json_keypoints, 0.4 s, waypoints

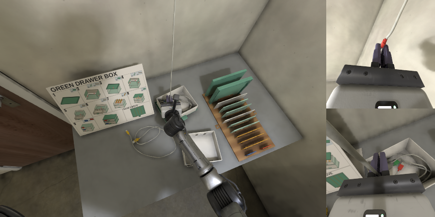R 570 96 117, 87 38 -32, 40 -91 0, 3. L 566 89 949, 73 -44 -53, 33 90 -29, 5. Base. Head 17 66. Camera 217 18 803, 39 12 -91, 30 -95 0
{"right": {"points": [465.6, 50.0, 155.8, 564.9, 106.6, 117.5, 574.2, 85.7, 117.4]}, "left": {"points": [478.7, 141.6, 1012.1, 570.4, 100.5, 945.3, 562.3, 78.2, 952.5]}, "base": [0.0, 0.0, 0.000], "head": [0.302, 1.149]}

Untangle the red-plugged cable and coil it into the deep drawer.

{"right": {"points": [455.8, 37.2, 139.2, 550.7, 104.0, 101.2, 568.9, 62.9, 101.0]}, "left": {"points": [476.2, 122.0, 1005.2, 560.7, 82.7, 929.0, 554.7, 64.4, 934.4]}, "base": [0.1, -0.1, 0.000]}
